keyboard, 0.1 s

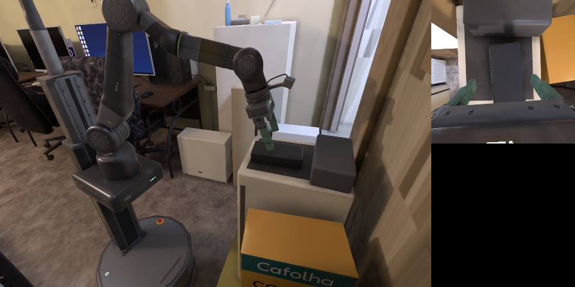R 154 313 555, 34 93 -12, -33 0 -94, 110. Camera 1419, -3 51 86, 100 6 0

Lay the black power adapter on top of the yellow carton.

> a1 f5 s3
